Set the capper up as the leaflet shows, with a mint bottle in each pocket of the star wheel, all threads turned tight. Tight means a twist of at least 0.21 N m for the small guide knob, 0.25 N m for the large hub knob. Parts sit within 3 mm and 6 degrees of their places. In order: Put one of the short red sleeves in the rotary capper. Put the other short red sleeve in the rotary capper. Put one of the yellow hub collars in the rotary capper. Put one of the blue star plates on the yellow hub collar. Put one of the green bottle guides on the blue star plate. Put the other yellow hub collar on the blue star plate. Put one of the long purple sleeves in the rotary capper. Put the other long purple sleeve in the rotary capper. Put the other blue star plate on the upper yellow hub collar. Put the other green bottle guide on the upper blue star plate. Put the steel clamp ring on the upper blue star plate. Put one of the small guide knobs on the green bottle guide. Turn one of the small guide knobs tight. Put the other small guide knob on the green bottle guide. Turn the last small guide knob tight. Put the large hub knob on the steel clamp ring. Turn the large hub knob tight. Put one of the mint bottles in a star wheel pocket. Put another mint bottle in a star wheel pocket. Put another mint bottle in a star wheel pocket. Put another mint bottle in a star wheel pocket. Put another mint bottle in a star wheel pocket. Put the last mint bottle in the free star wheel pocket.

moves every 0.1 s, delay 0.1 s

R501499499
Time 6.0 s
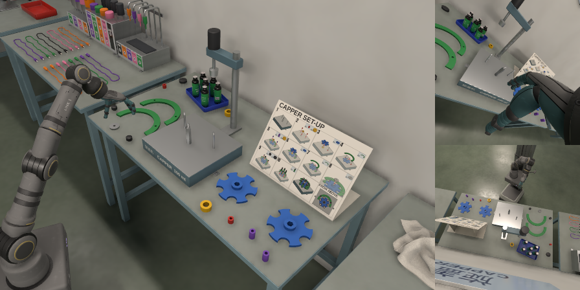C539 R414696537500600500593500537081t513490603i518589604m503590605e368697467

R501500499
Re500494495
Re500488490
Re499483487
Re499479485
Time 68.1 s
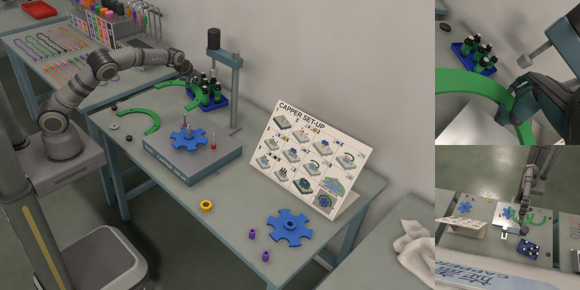C539 R480714612498600499574502567015t514519591i515557592m505538553e407650541

R536517440
R533524446499499501500e519520472
R525530460499498500500
R516530475499497500500
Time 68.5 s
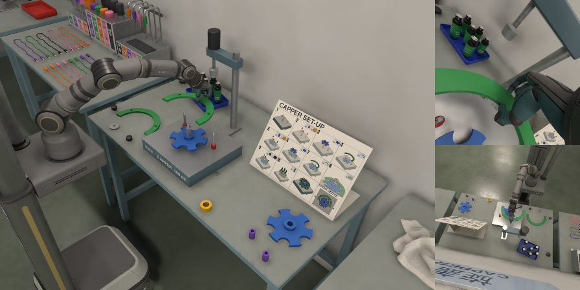C539 R492719593497600498574503567015t514519591i515557592m505538553e412653532

R507522488
hold
R500504499
hold
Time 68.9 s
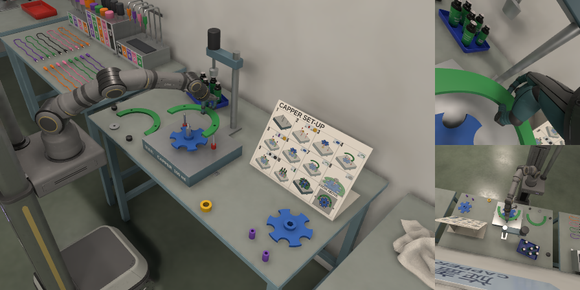C539 R496727586498600497572504569015t514519591i515557592m505538553e416658528

hold
hold
hold
Rt501508496i500492497
R499499501
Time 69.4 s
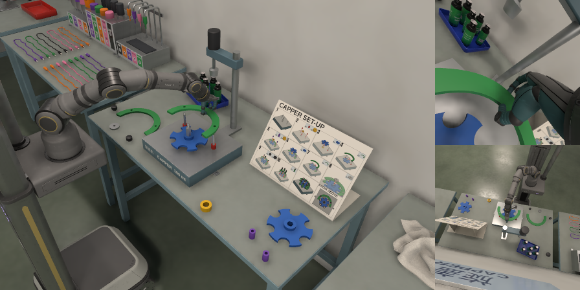C539 R496727586498600497572504569015t514519591i515557592m505538553e416658528

hold
hold
hold
hold
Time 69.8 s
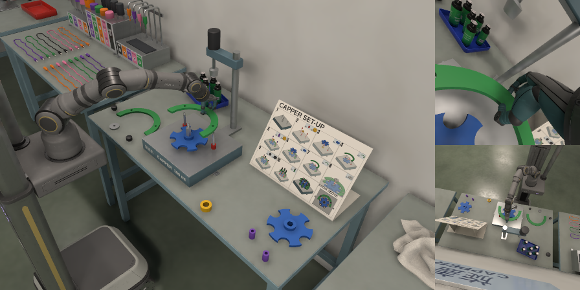C539 R496727586498600497572504569015t515520591i514557592m505538553e416658528

R499506499501498501500
R499512498501496501500
R499516498501495502500
R499514499
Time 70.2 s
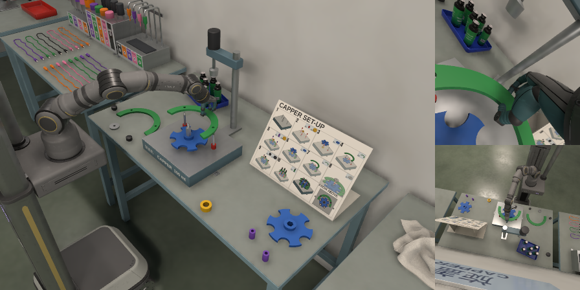C539 R496729586497600498570504571015t515520591i514557592m505538553e416659527

R499512499
R499510500
hold
R500503500
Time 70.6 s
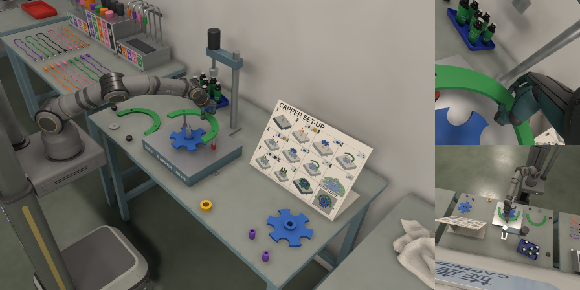C539 R495734586496600498569504573015t515520591i514557592m505538553e418662527

hold
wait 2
R500500499
R500501499499500499500
R500502499
